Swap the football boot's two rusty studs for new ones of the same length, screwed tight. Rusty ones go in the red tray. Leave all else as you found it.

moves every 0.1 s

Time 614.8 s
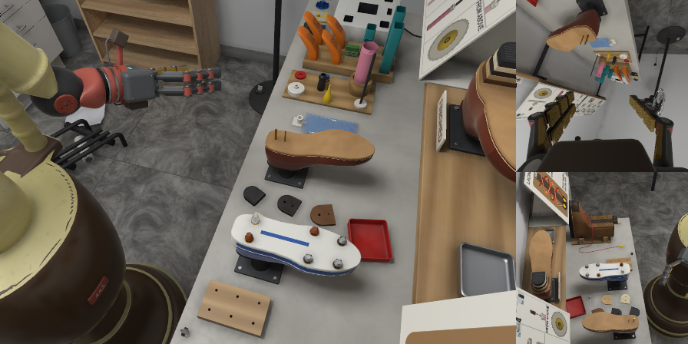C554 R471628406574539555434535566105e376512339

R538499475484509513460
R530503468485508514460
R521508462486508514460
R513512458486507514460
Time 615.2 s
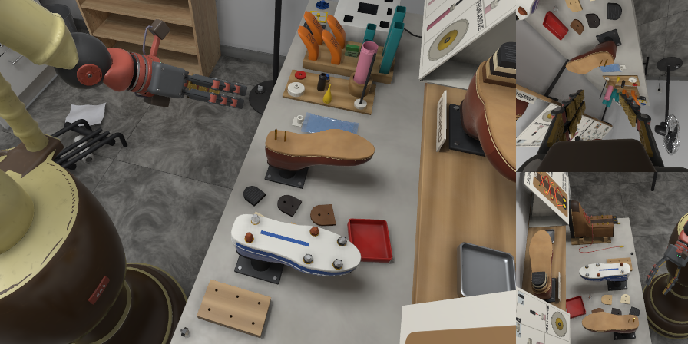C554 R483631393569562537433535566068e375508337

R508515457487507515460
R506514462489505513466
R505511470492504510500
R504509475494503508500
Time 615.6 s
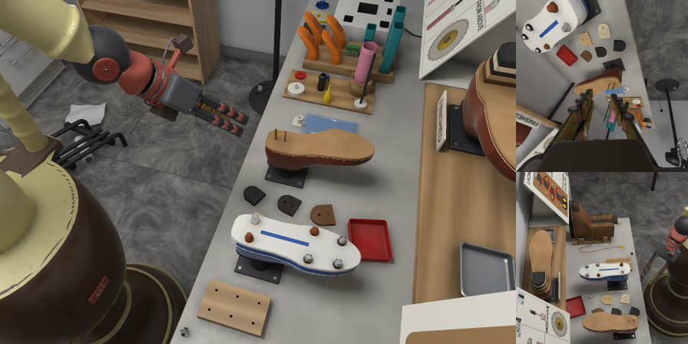C554 R485637380560577524432533566032e377506337

R504507477495503507500
R504507476495503508500
R505509470494504511500
R506512464493504513500
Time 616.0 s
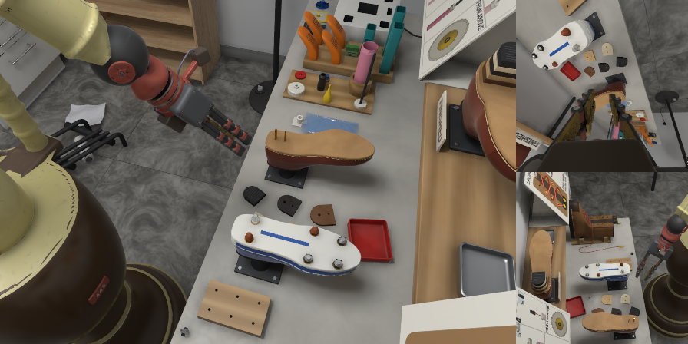C554 R487641370550586515431528566030e383505339

R508515459493504515500
R509517455493505517500
R509519453494506519500
R509519452494506519500
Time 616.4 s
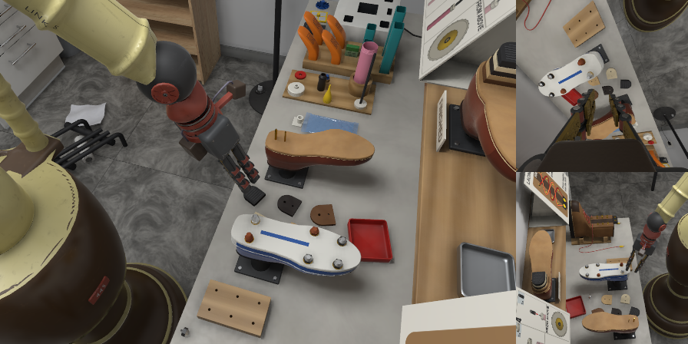C554 R491648353528596506429516569030e396506339

R508519453495505519500
R508518455496505518500
R506516461497504516500
R505512469498503512500
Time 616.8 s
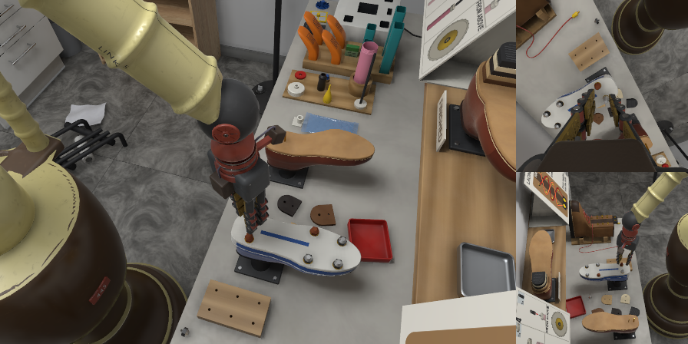C554 R494656336504600501431502573030e414512335

R502507481498502507500
hold
R498499498
hold
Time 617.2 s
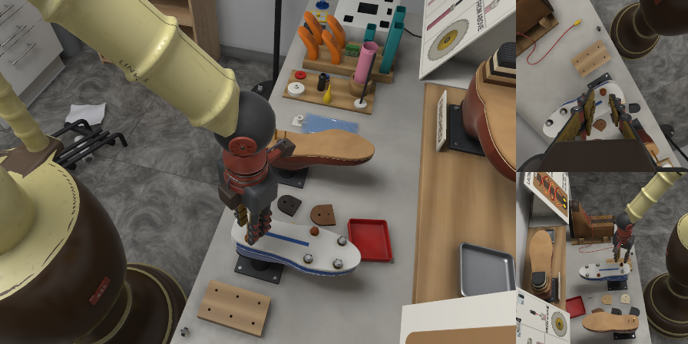C554 R495657333500600500432500573030e419514334

R499499499500500500500
hold
hold
hold
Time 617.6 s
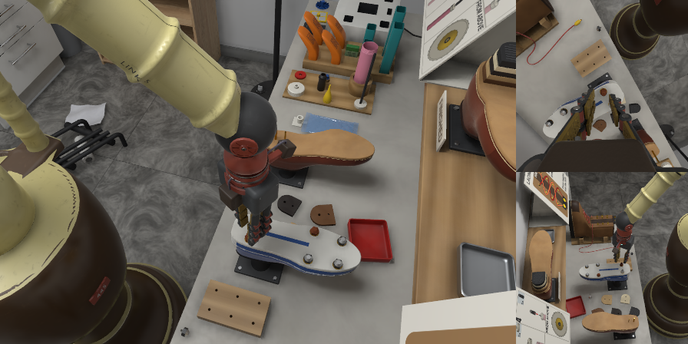C554 R495657333500600500432500573030e419514334

hold
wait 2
R498498499
R497497499
hold
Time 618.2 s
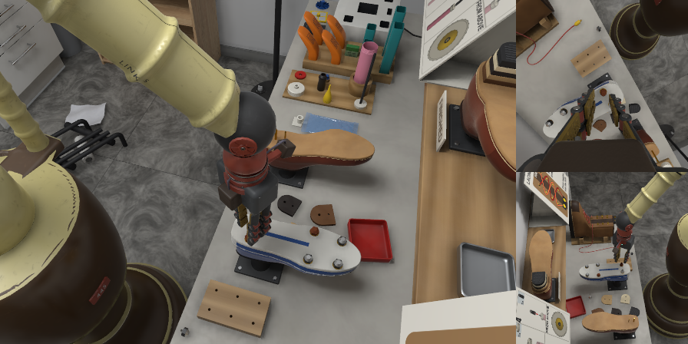C554 R495657333500600500432500573030e419514334

hold
hold
R499501500
R498511501
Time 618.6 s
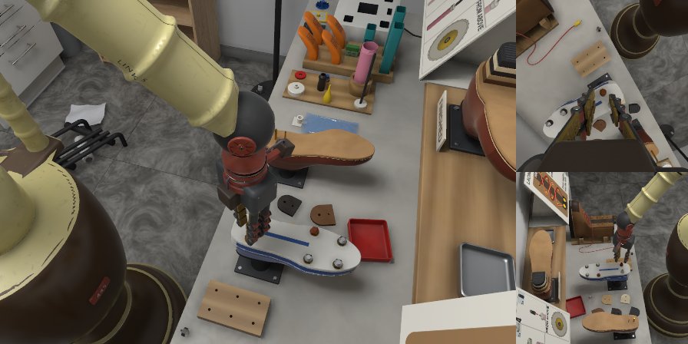C554 R495657333500600500432500573030e419514334

R497522501500501500500
R498525501
R499519500
R499510500
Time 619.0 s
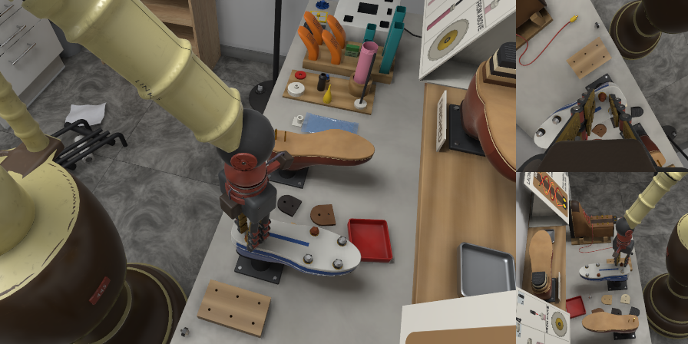C554 R495666334499600500433500574030e425518334

hold
hold
R498498499500500499470
hold
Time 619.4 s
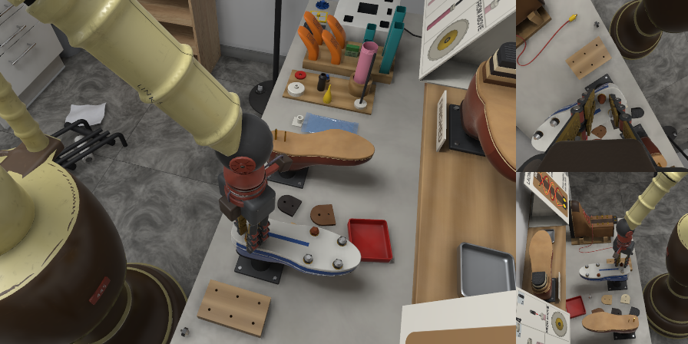C554 R494667334500600500433500574030e425518334

hold
hold
hold
hold
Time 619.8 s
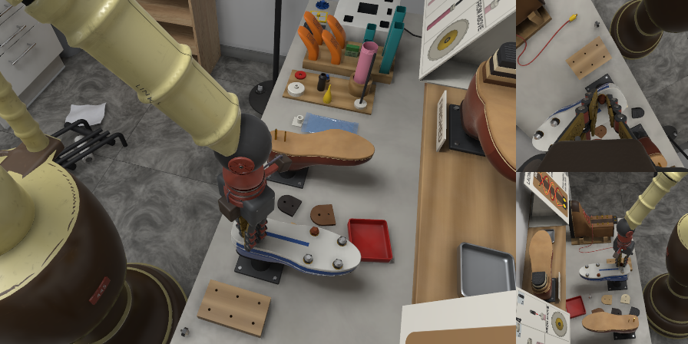C554 R494667333500600500433500574016e425518334

hold
hold
hold
hold
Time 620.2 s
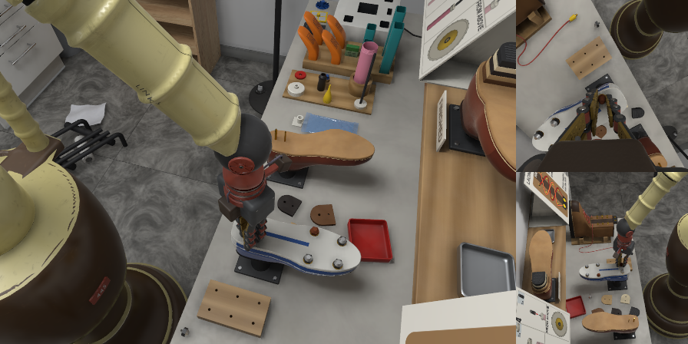C554 R494667333500600500433500574015e425518334

hold
hold
R499498500500490500500
R499498500500478500500
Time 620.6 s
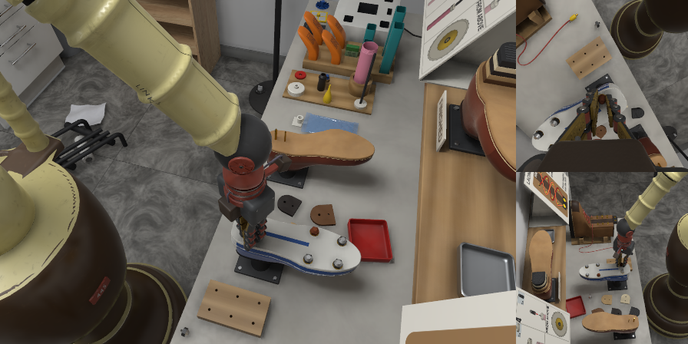C554 R494667333500600500430500571015e425518334

R499498500500463500500
R499498500500451500500
R499498500500444500500
R499498500500443500500
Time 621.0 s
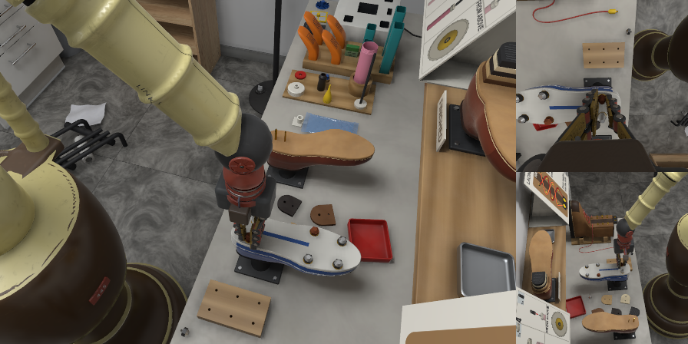C554 R494667333500600500402500517015e425518334

R499498500500443500500
R499498500500443500500
R499498500500443500500
R499498500500443500500
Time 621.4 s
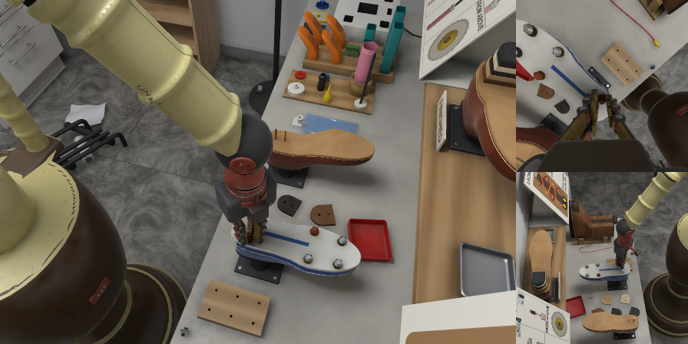C554 R494667333500600500419500442015e425518334

R499498500500443500500
R499498500500443499500
R499498500500443499500
R499498500500443500500
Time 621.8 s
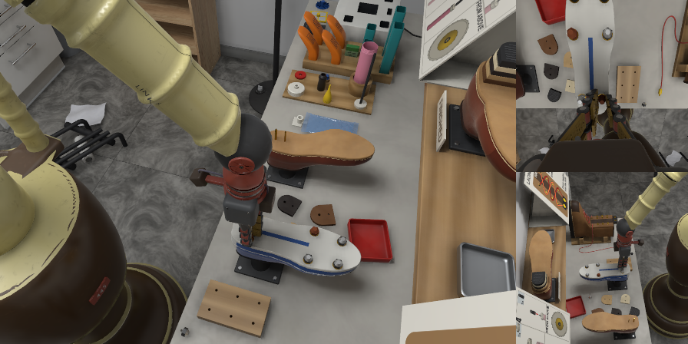C554 R494667333500600500484500401015e425518334

R499498500500443500500
R499498500500443500500
R499498500500443499500
R499498500500443499500
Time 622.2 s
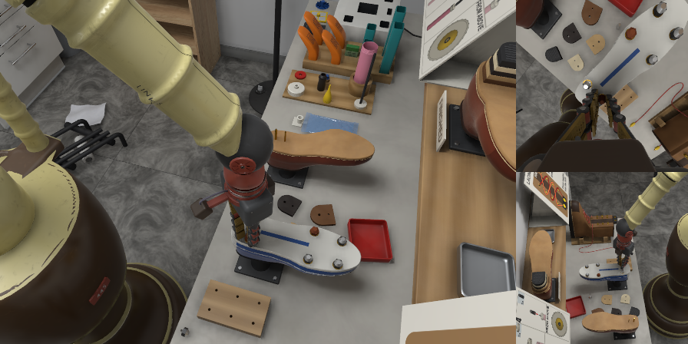C554 R494667333500600500560500420015e425518334

R499498500500443500500
R499498500500443500500
R499498500500443500500
R499498500500444499500
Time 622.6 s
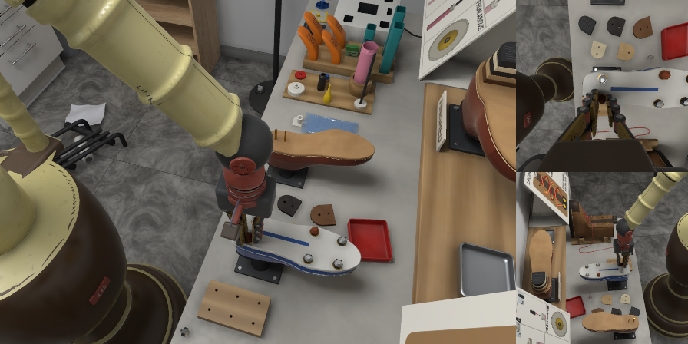C554 R494667333500600500599501486015e425518334

R499498500500443499500
R499498500500443499500
R499498500500443500500
R499498500500443500500
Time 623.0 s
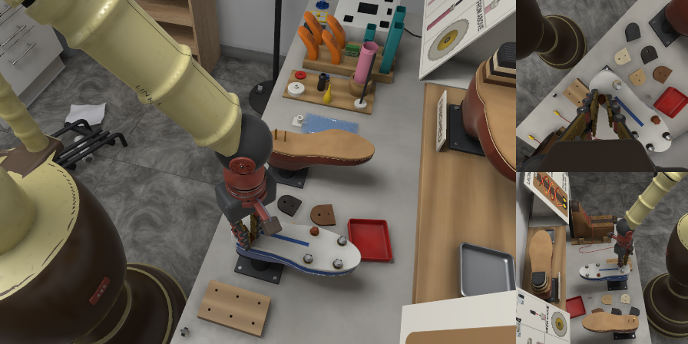C554 R494667333500600500580500561015e425518334

R499498500500443499500
R499497500500447499515
R499498500500465499509
hold
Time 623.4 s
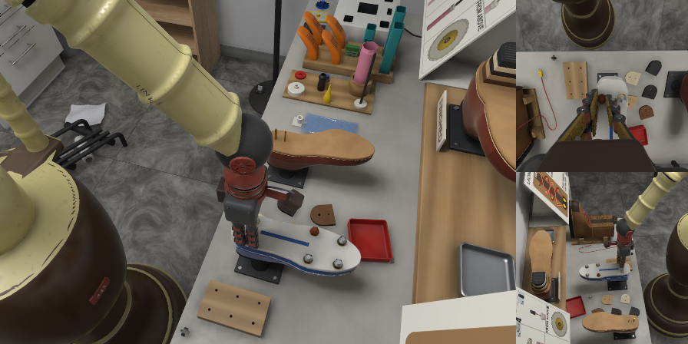C554 R494667333500600500523500597015e424518334

hold
R499498500500500500500
hold
hold
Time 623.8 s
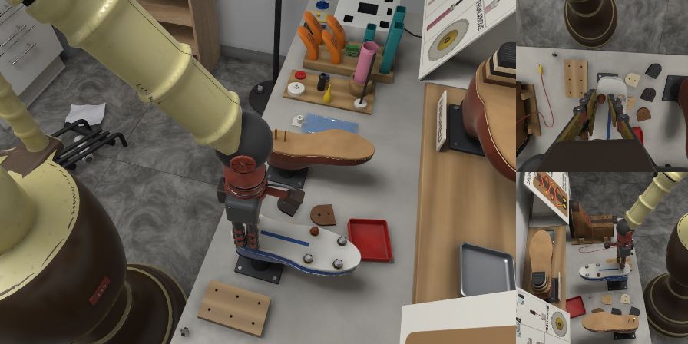C554 R494667334500600500521500598024e424518334

hold
hold
R498498499500523500500
R499498499501545500500
R499498499501557499500
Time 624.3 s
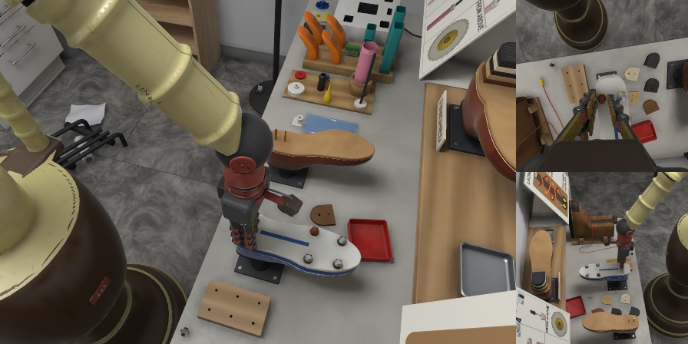C554 R494667333500600500548500588024e424518334

R499498499500558499500
R498498500500558500500
R498498500500558500500
R498499500501558500500
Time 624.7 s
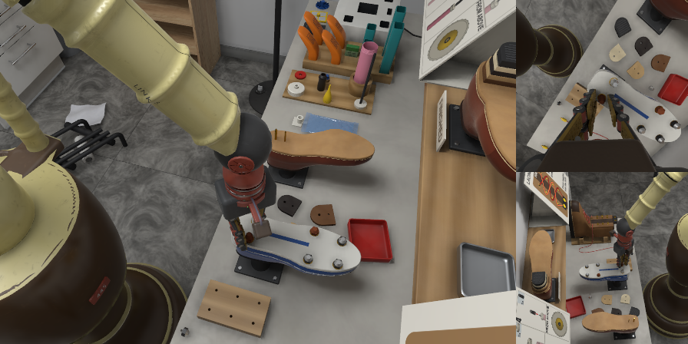C554 R494667333500600500597500526024e424518334

R499499499501558500500
R499499499501558500500
R499498499500558500500
R498498500500558500500
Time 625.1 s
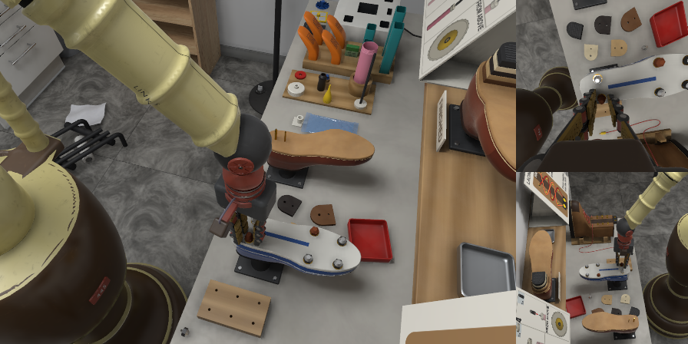C554 R494667333500600500585500448024e424518334

R498498500500558500500
R498498499501558500500
R499498499501558500500
R499498499501558500500
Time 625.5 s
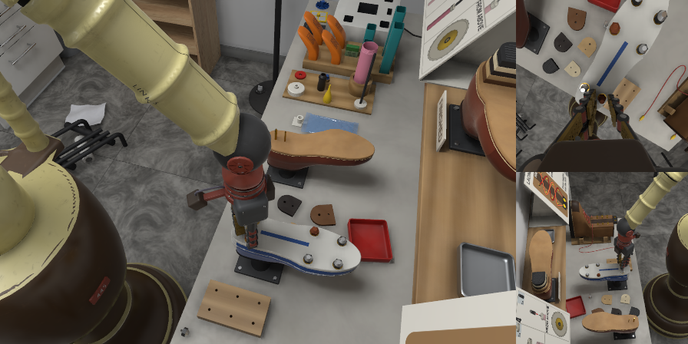C554 R494667333500600500521500402024e424518334

R499499500501558500500
R499499500500558500500
R499498499500558500500
R498498499501557500500
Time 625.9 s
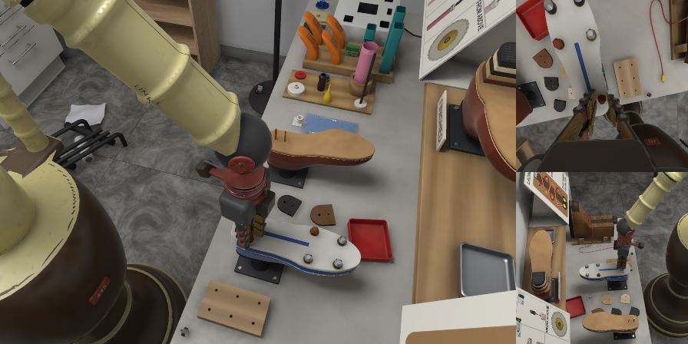C554 R494667333500600500444500417024e424519334

R498498499501558500500
R498498499501558500500
R499498500500558500500
R499498500500558500500
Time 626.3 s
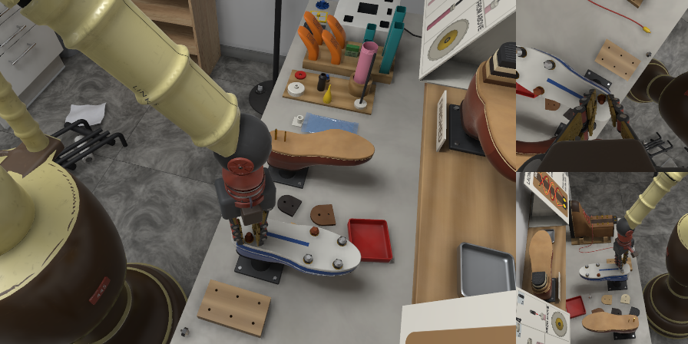C554 R494667333500600500401500483024e424519334

R499499500500558500488
R499499499501558500500
R498498499501554500500
R498498499500535500500
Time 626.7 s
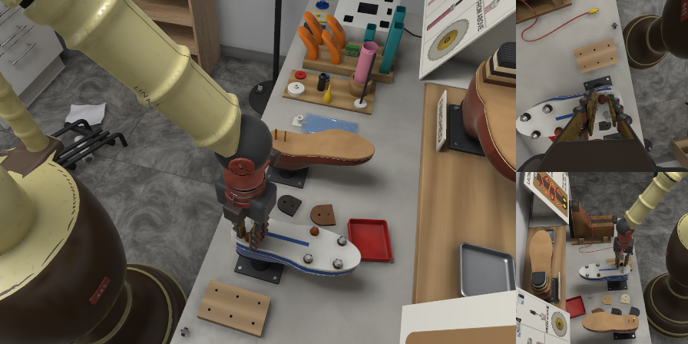C554 R494667333500600501419500558024e424519334

R498498500500511500500
R499499500500480500500
R499498500500457499500
R499498500499444499494
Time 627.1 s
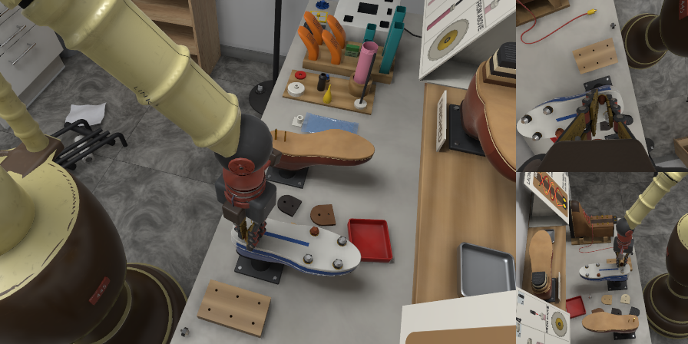C554 R494667333500600500411500545015e424519334

R499498500499442500500
R499498500500442500500
R498498500500442500500
R498498500500442500500
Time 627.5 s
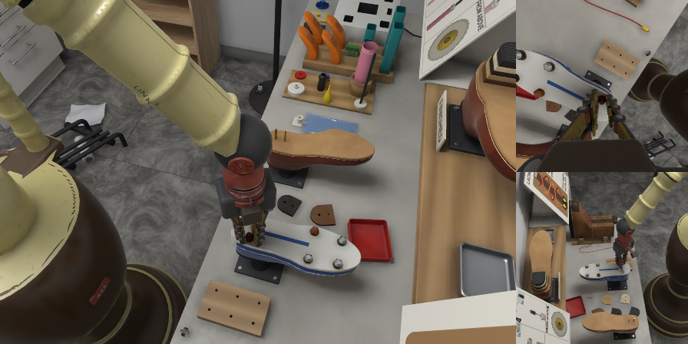C554 R494667333500600500406500466015e423519334

R498498500500442500500
R498498500500442500500
R497498500500442500500
R497498500500442500500
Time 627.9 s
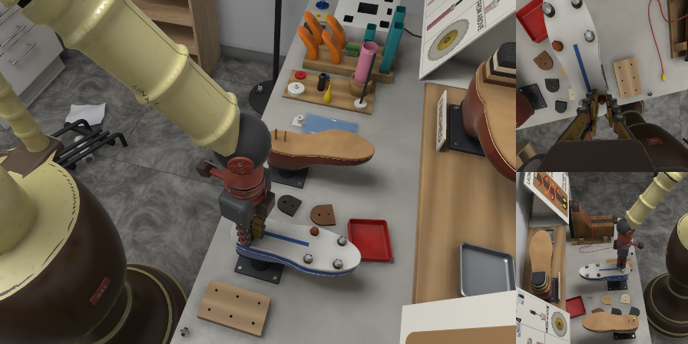C554 R494667333501600500460500409015e423519334

R497498500500442501500
R497498499499442500500
R497498499499442500500
R497498499499442500500
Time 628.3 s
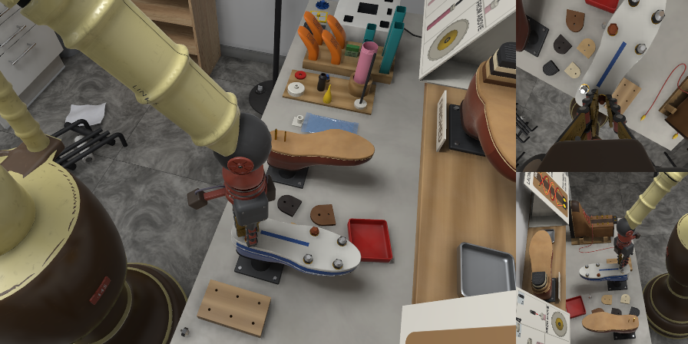C554 R494667334501600500538500408015e423519334

R497498499499442501500
R497498499499442500500
R497498498499442500500
R498498498499442500500
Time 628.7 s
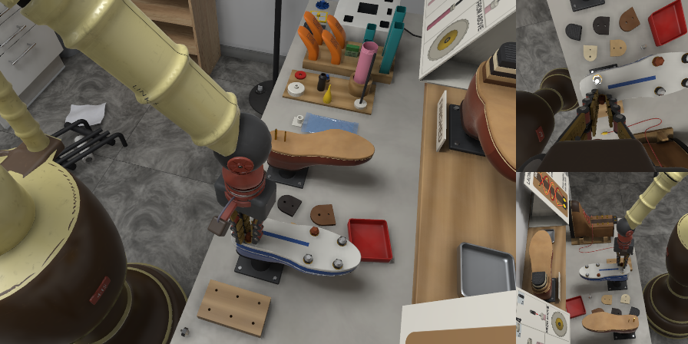C554 R494667334501600501593500464015e423519334

R498498498499442500500
R498498498499442500500
R498498498499442500500
R498498498499442500500
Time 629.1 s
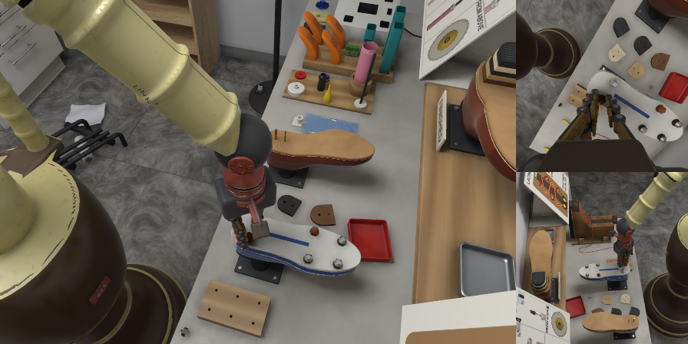C554 R494667334500600501591500542015e423519334

R499498498499442499500
R499498498499442499500
R499498498500446499514
R499498498500465500509
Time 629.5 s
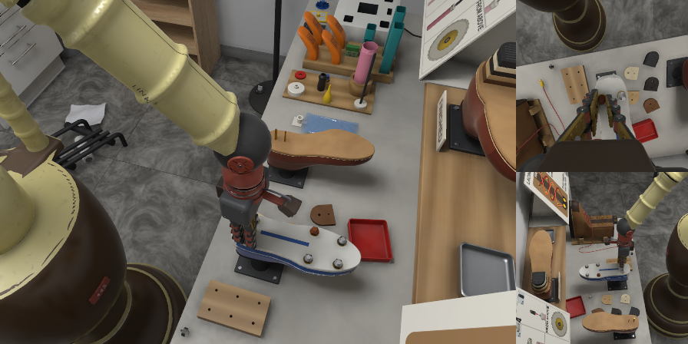C554 R494667334500600501534499594015e423519334

R499498499500485500500
hold
hold
R499498499
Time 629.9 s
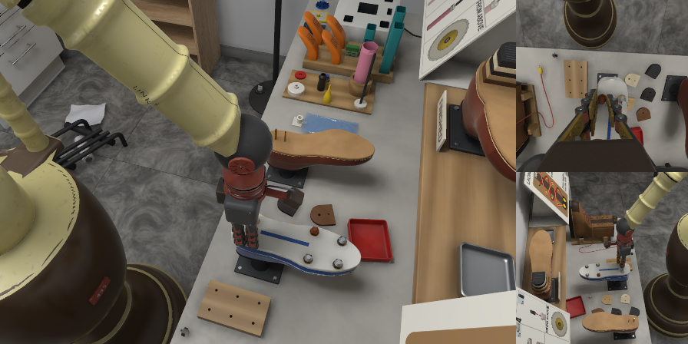C554 R494667333500600501521499598022e423519334

hold
hold
hold
hold
R498498499499522499500
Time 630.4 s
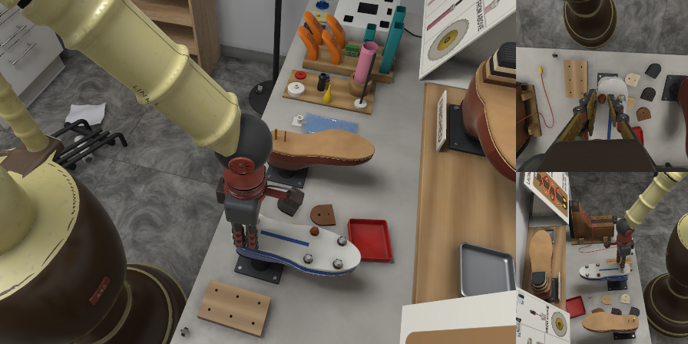C554 R494667333500600500523500597024e423519334

R499498499499545499500
R499498500500557500500
R499499500501557500500
R499499499501557500500
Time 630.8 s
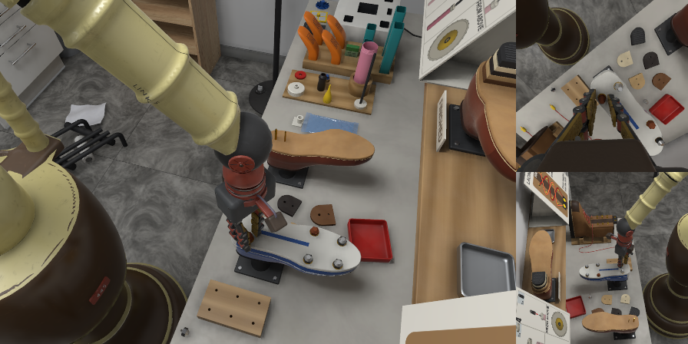C554 R494667333500600500584500554024e423519334

R498499499500558500500
R498498500500558500500
R498498500500557499500
R499498500500557499500
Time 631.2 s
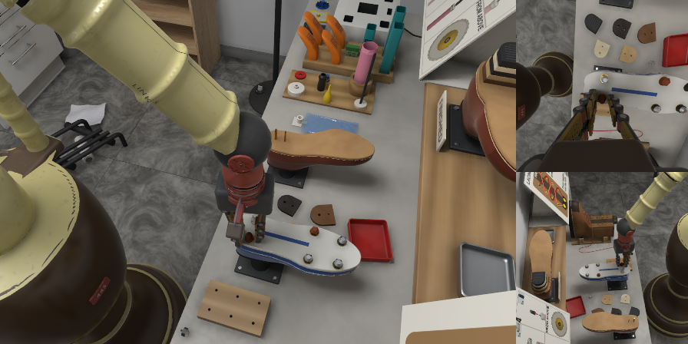C554 R494667333501600499597499477024e423519334

R499499499501558500500
R499499499501558500500
R499499499501557500500
R498498500500557500500
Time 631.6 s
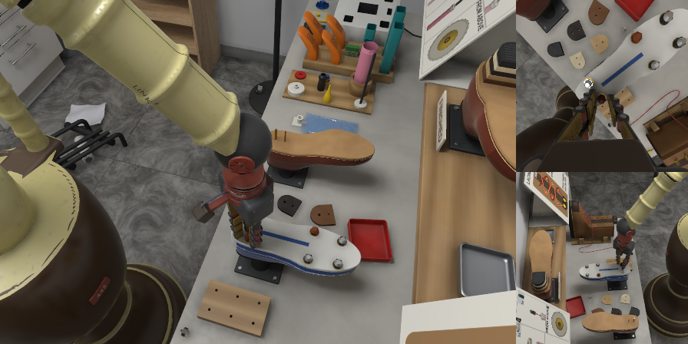C554 R494667333500600500552500414024e423519334

R498498500500557500500
R498498500500558499500
R499499499501558499500
R499499499501557500500
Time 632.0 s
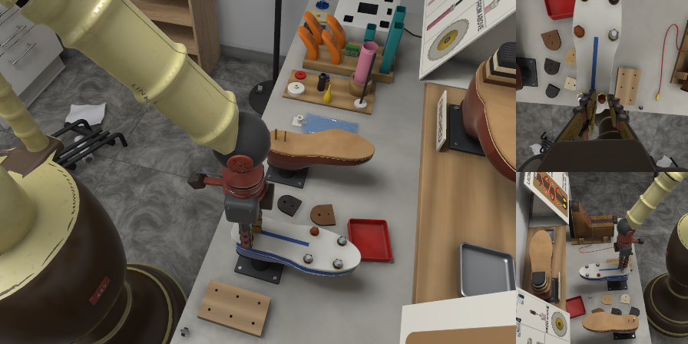C554 R494667333501600500474500403024e423519334

R499499499501557500500
R499498500500557500500
R498498500500558500500
R498498500500558499500
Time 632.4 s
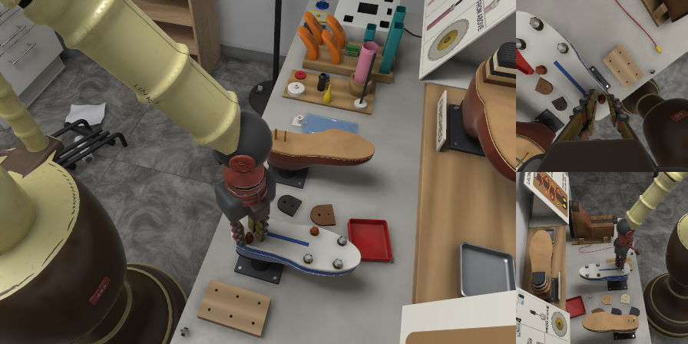C554 R494667333500600499413500452024e423519334

R499499499501558499500
R499498499501557499500
R499498499501557500488
R499498500500557500500
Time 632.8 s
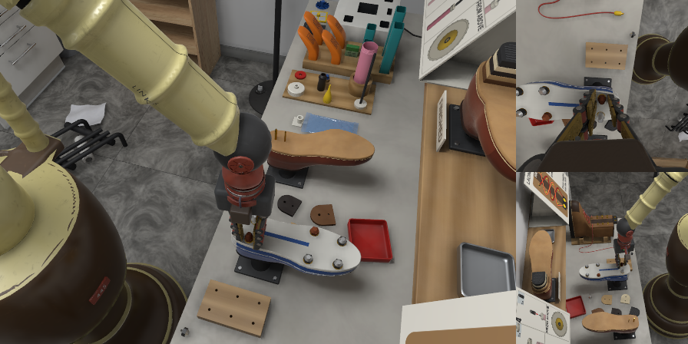C554 R494667333500600500404500529024e423519334

R499499500500554500500
R498499500500535499500
R498498499500511499500
R498498499500480500500
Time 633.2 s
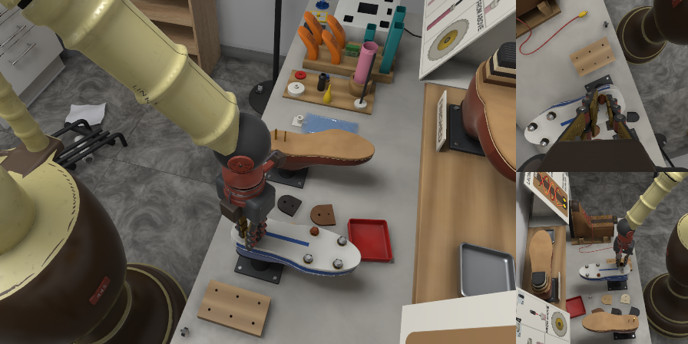C554 R494667333501600499422501562016e423519334

R499498499500457500494
R498497499500445500500
R498497499500443500500
R498497499499442500500
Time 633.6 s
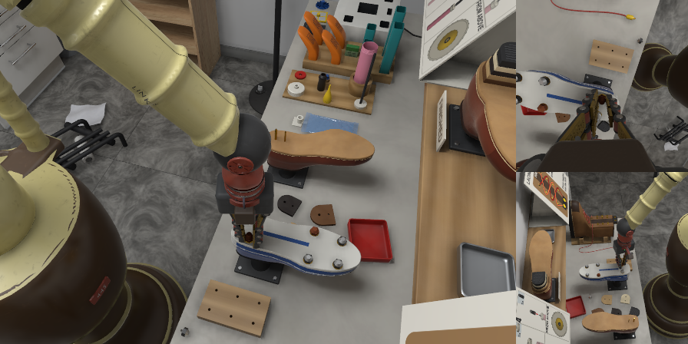C554 R494667333501600500400501492015e423519334

R498497499499442500500
R498497499499442500500
R498497499499443501500
R498497499499443501500
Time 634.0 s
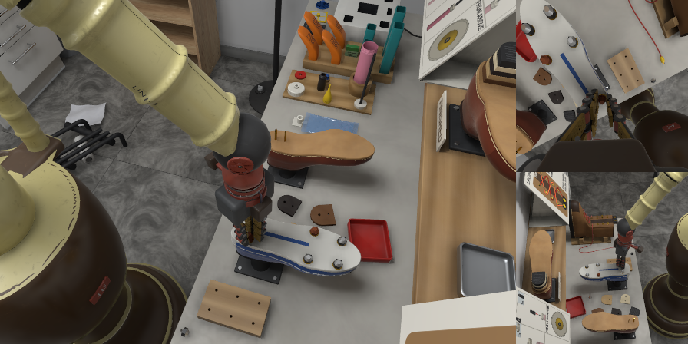C554 R494667333501600500436500423015e422519334

R498497499499442501500
R498497499499442500500
R498497499499442500500
R498497499499443500500
